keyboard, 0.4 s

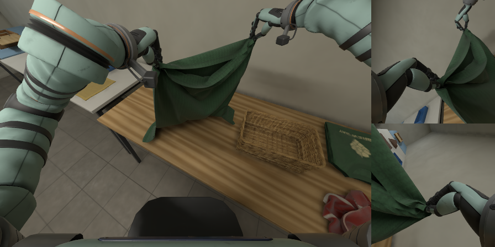R 245 153 536, -6 82 56, -53 -50 68, 0, tips 11 30 105, 18 41 105, 4 43 106. L -74 152 335, 11 83 55, -27 56 -79, 0, tips 11 -32 105, 18 -41 105, 4 -41 105. Base. Head 0 48. Camera 649, 0 78 63, 100 0 0

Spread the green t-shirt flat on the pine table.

R> d25 r43 w21 i4 e2 j2 L> d35 r43 s1 i4 q3 l4
